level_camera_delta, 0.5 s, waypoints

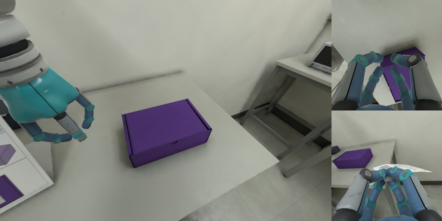R 460 201 91, -57 11 81, 49 84 23, 0, tips 0 -6 122, 7 0 123, 0 6 122, -8 0 122. L -177 201 153, 0 100 8, -76 -5 65, 22, tips 0 18 123, 17 0 123, 0 -18 123, -17 0 123. Base. Head -3 44. Camera 375, 0 70 72, 100 0 0

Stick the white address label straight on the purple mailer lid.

R451501518500486500501t500512491i484500490m500488493r509500496 L523499519500495495501t500500500i500500500m500500500r500500500 B500500500
